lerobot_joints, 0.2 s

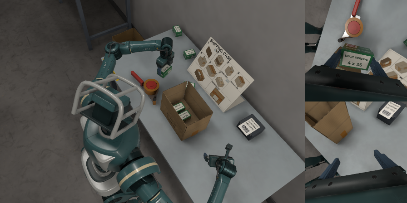R joints 49 74 -42 113 -84 69 -22, 459 -275 226, 33 47 -82, 82 -57 0, 104. L joints 92 54 -79 88 -90 103 144, 500 320 261, 0 1 -100, 94 33 0, 79. Torso joints 377. Base. Camera -63 -479 1443, 28 45 -85, 87 -49 2
{"right_j1.pos": 49.3, "right_j2.pos": 73.6, "right_j3.pos": -42.3, "right_j4.pos": 113.1, "right_j5.pos": -84.1, "right_j6.pos": 68.8, "right_j7.pos": -21.8, "right_grip.pos": 95, "left_j1.pos": 92.0, "left_j2.pos": 53.8, "left_j3.pos": -79.0, "left_j4.pos": 88.2, "left_j5.pos": -89.6, "left_j6.pos": 103.1, "left_j7.pos": 143.6, "left_grip.pos": 72, "t1.pos": 377.3, "forward.pos": 0.0, "left.pos": 0.0, "turn_left.pos": 0.0}

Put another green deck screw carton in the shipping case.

{"right_j1.pos": 48.8, "right_j2.pos": 73.7, "right_j3.pos": -42.5, "right_j4.pos": 113.0, "right_j5.pos": -84.3, "right_j6.pos": 68.1, "right_j7.pos": -22.1, "right_grip.pos": 95, "left_j1.pos": 91.1, "left_j2.pos": 46.6, "left_j3.pos": -78.4, "left_j4.pos": 89.4, "left_j5.pos": -89.8, "left_j6.pos": 102.7, "left_j7.pos": 148.2, "left_grip.pos": 64, "t1.pos": 381.9, "forward.pos": 0.0, "left.pos": 0.0, "turn_left.pos": 0.0}
